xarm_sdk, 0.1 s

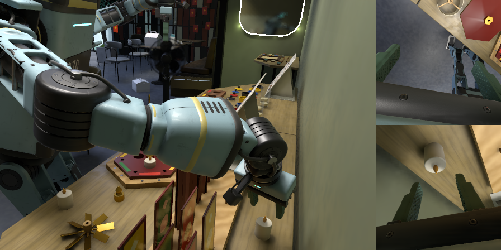R 603 -385 84, 30 31 -90, -71 70 0, 51. L 362 363 390, 0 0 -100, 0 -100 0, 110. Base. Camera 381 -861 468, 7 93 -37, 100 -6 4
right.set_servo_cartesian([603.5, -385.4, 84.4, 179.8, 25.4, -134.7])
right.set_gripper_position(397)
left.set_servo_cartesian([361.8, 363.3, 389.7, -179.9, 0.0, 0.0])
left.set_gripper_position(850)
base.move(0.0, 0.0, 0.0)

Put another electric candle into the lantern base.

right.set_servo_cartesian([602.5, -385.6, 80.4, 180.0, 25.3, -134.7])
left.set_servo_cartesian([362.0, 363.3, 389.6, -179.9, 0.0, 0.0])
base.move(0.1, 0.1, 0.0)
